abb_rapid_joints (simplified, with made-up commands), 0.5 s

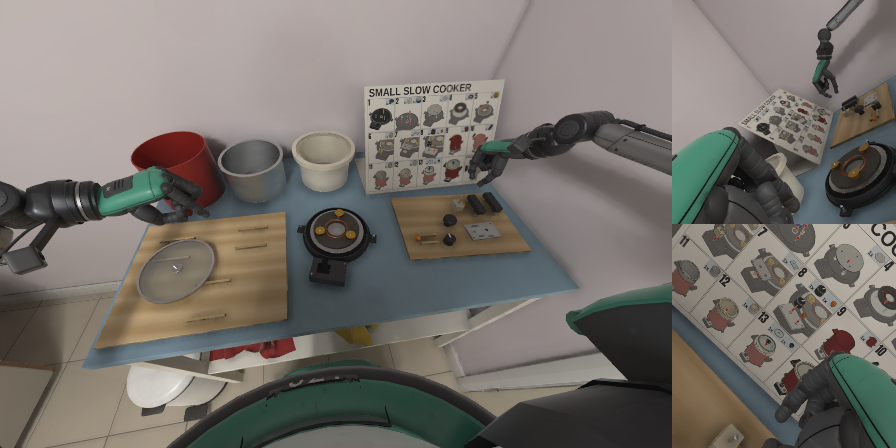R joints 48 84 -52 93 87 -45 -3, 504 -463 120, 0 0 -100, 99 16 0, 7, tips 15 31 124, 16 62 125, 6 44 74, -10 40 66, -21 39 59. L joints 4 48 5 114 111 -67 -58, 418 191 189, 18 -54 -82, -26 78 -57, 0, tips 21 -44 80, 18 -48 124, 6 -43 74, -10 -40 66, -22 -39 60. Torso joints 313. Base. Head -9 48. Camera 102 -12 513, 61 -10 -79, -16 -99 1
T_ROB_R: MoveAbsJ [47.5,84.3,-52.1,92.9,87.3,-45.2,-2.7], v10, fine, tool0;
T_ROB_R: g_MoveTo 6.6;
T_ROB_R: Set_thumb [15.2,31.3,123.9];
T_ROB_R: Set_index [15.6,62.2,124.9];
T_ROB_R: Set_middle [6.2,43.7,74.3];
T_ROB_R: Set_ring [-9.8,40.0,65.9];
T_ROB_R: Set_little [-21.4,39.0,59.3];
T_ROB_L: MoveAbsJ [4.3,48.2,5.4,113.7,110.9,-67.3,-57.7], v10, fine, tool0;
T_ROB_L: g_MoveTo 0.0;
T_ROB_L: Set_thumb [20.8,-44.2,80.3];
T_ROB_L: Set_index [17.6,-47.5,124.5];
T_ROB_L: Set_middle [5.9,-43.2,74.5];
T_ROB_L: Set_ring [-9.7,-40.2,65.8];
T_ROB_L: Set_little [-22.4,-39.0,59.8];
Set_torso [313.2];
Set_base [0.0,0.0,0.0];
Set_head [-9.0,48.5];

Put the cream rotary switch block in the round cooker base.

T_ROB_R: MoveAbsJ [45.8,83.5,-53.2,93.2,85.5,-42.6,-1.3], v20, fine, tool0;
T_ROB_R: g_MoveTo 8.3;
T_ROB_R: Set_thumb [15.3,30.5,124.1];
T_ROB_R: Set_index [15.4,63.6,125.2];
T_ROB_R: Set_middle [6.1,43.6,74.4];
T_ROB_R: Set_ring [-9.8,40.1,65.6];
T_ROB_R: Set_little [-21.2,39.0,59.4];
T_ROB_L: Set_thumb [20.7,-44.3,80.3];
T_ROB_L: Set_index [17.5,-47.5,124.4];
T_ROB_L: Set_middle [6.7,-43.0,74.4];
T_ROB_L: Set_ring [-9.7,-40.2,65.7];
T_ROB_L: Set_little [-22.4,-39.0,59.7];
Set_base [0.1,-0.1,0.0];
